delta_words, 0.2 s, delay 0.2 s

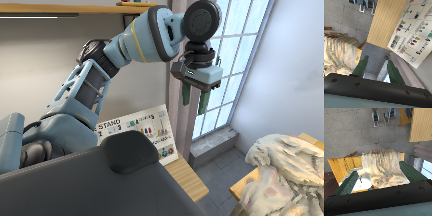R 381 139 2, 0 100 1, -61 0 80, 110. L 93 219 334, 4 100 2, -59 1 81, 50. Base. Head 53 34. Camera 638, 0 56 83, 100 0 0

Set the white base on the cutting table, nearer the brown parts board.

R right 0 L left 65 down 48 away 59 tipaway 1 cw 1 tipright 2 B500500500
